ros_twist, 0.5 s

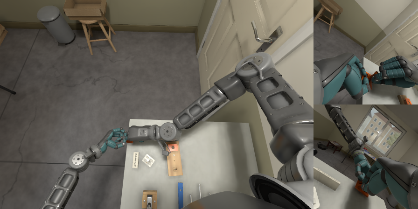R 355 31 30, 23 38 -90, 47 76 44, 0, tips 15 39 122, 18 52 122, 7 45 62, -10 43 56. L 368 45 11, -46 -83 -31, -88 39 25, 0, tips 17 -36 106, 18 -59 108, 6 -43 75, -10 -40 66. Base. Camera 209 -28 729, 31 -18 -93, -50 -87 0

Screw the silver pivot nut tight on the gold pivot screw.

right_twist: {linear: {x: -0.002, y: 0.004, z: 0.003}, angular: {x: 0.00, y: 0.00, z: 0.00}}
right_gripper: {position: 0.013}
right_thumb: {thumb_x: 0.000, thumb_y: -0.024, thumb_z: 0.004}
right_index: {index_x: -0.005, index_y: 0.029, index_z: 0.009}
right_middle: {middle_x: 0.000, middle_y: -0.002, middle_z: 0.016}
right_ring: {ring_x: 0.000, ring_y: -0.004, ring_z: 0.013}
left_twist: {linear: {x: 0.002, y: 0.002, z: 0.000}, angular: {x: -0.01, y: -0.01, z: -0.04}}
left_gripper: {position: 0.001}
left_thumb: {thumb_x: 0.000, thumb_y: 0.000, thumb_z: 0.000}
left_index: {index_x: 0.000, index_y: 0.000, index_z: 0.000}
left_middle: {middle_x: 0.000, middle_y: 0.000, middle_z: 0.000}
left_ring: {ring_x: 0.000, ring_y: 0.000, ring_z: 0.000}
cmd_vel: {linear: {x: 0.000, y: 0.000}, angular: {z: 0.000}}
